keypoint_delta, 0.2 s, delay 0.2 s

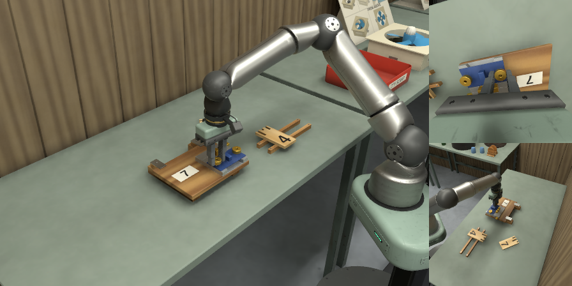R 6 744 1060, -1 100 -1, -78 -1 -62, 25. Base. Camera 1641, 0 55 84, 100 0 0

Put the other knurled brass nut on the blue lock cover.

R500501500487500468517501532 B500500500
